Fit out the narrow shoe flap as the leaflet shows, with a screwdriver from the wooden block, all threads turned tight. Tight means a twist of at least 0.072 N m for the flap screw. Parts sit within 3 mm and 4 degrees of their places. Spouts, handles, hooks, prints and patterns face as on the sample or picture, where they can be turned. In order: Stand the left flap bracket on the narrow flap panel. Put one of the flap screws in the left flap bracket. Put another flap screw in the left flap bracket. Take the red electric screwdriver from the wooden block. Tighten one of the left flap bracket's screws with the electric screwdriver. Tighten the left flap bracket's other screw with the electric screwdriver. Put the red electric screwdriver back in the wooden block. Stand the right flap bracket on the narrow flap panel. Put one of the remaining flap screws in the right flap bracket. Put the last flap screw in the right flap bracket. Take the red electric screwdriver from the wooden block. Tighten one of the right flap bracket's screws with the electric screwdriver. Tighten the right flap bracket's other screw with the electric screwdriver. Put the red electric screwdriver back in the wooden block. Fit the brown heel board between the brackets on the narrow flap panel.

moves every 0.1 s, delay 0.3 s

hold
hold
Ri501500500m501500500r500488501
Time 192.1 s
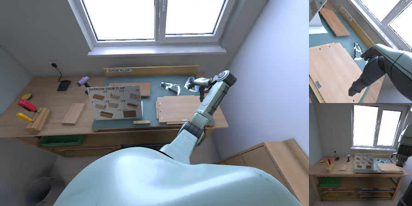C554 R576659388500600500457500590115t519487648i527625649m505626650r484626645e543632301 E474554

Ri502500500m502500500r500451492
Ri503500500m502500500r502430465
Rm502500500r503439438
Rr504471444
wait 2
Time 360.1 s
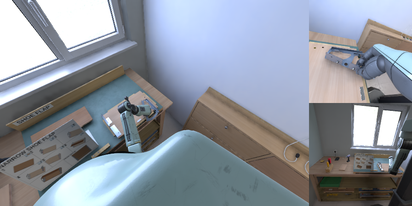C555 R481710369495598520598500522000t520549648i532562650m507564649r486551568e482661266 E448555

hold
hold
hold
R500500501
hold
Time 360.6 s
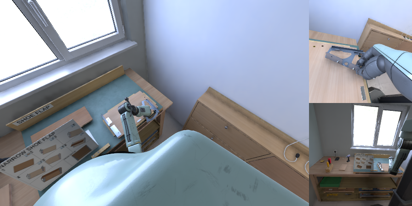C555 R481711369495598520598500522000t520549648i532562650m507564649r486551568e482661265 E448555

R500500501
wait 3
Rt502518493i497490496m500490495
Rt501500500i500499500m500499500
Rt500499500i500501500m500501500
hold
Rt500501499i500501499m500501499
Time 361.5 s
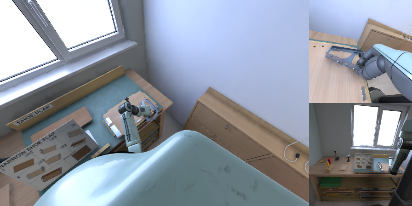C555 R481711370495598520598500522000t520548648i532563650m507564649r486551568e482661266 E448555

Rt500500499i500501500m500501500
Rt500496500i500506500m499505500r500500501
Rt499491500i499511500m500509500r500498505
Rt499489500i499511500m501510500r500499506
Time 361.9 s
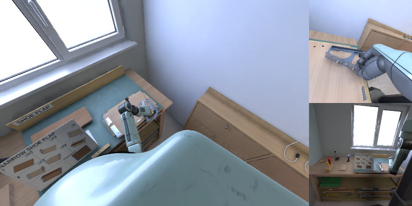C555 R481711370495598520598500522000t520546648i532564649m507566649r486551568e482661266 E448555

Rt499493500r500499506
Rr500499506
Rr500499505
Rr500499504
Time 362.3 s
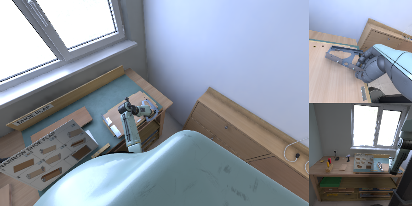C555 R481711370495598520598500522021t519536648i531576650m508576649r486550573e482661266 E448555

hold
hold
Rr500500501
hold
hold
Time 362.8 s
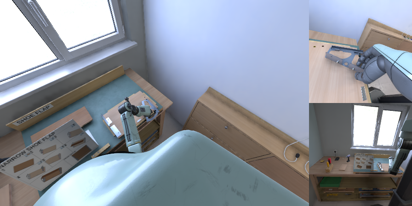C555 R481711370495598520598500522022t519535648i531576650m508577649r487549580e482661266 E448555

R500490500
R500481500
R500477500500501501500
R502478500500501503500
R506481500500502508500
R511484500500504512500
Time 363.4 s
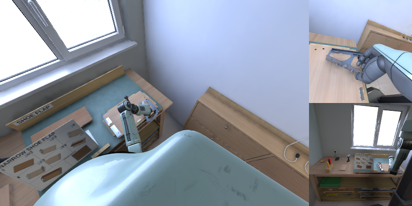C555 R481704370495598521598501522022t519535648i531576650m508577649r487549580e481661266 E448555

R516489500500505515500
R520495499500505517500
R524500499500505517500
R526503498500505517500
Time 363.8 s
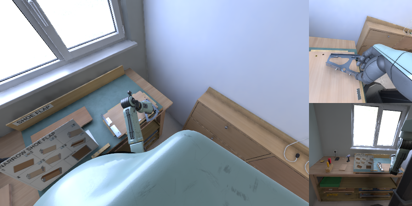C555 R484697370479595522597517517022t519535648i531576650m508577649r487549580e485661267 E448555

R526505497500505516500
R526507497500506516500
R526508496501506516500
R525509495501506516500
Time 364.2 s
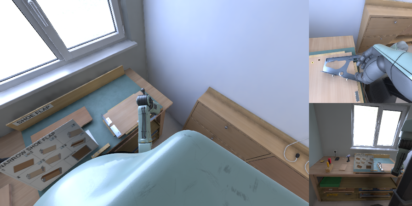C555 R494698369457587524590542509022t519535648i531576650m508577649r487549580e491662266 E448555

R523509495501506516500
R522510496501506516500
R520511496501506516500
R519512496501506517500
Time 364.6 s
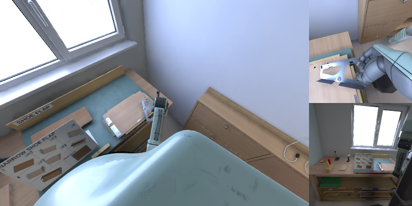C555 R505701367438573530577564503022t519535648i531576650m508577649r487549580e496662264 E448555

R517513497502505516500
R515514498502505516500
R513515498502506516500
R511516499502507516500
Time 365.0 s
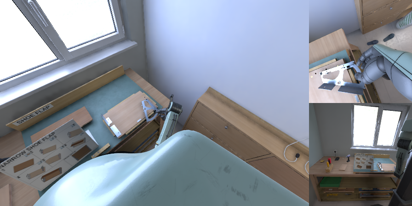C555 R512706366424554537557582498022t519535648i531576650m508577649r487549580e501662263 E448555

R508516499502507516500
R505515498502506516500
R501514498503506515500
R497512497502506515500
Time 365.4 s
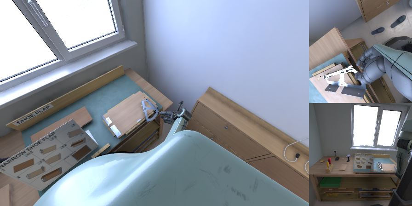C555 R517712366417532547534594497022t519535648i531576650m508577649r487549580e506661264 E448555

R493509496502505515500
R492506497502504513500
R493504498501502509500
R494502498500501506500
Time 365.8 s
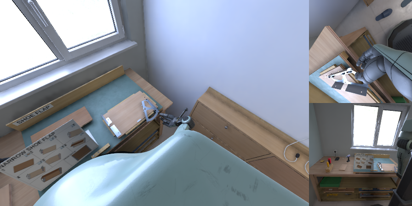C555 R516716365417509554510599499022t519535648i531576650m508577649r487549580e508661263 E448555

R496501499500501503500
hold
hold
hold
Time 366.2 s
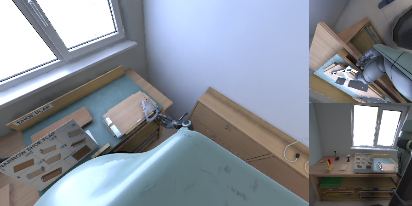C555 R513717365418500557500600500022t519535648i531576650m508577649r487549580e508661263 E448555

hold
R495500504
R489500508500499500500
R487500509
R488500508
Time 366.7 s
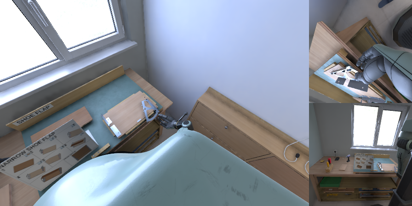C555 R512717365418500557500600500022t519535648i531576650m508577649r487549580e508661263 E448555

R490500507
R492500505
R495499503
hold
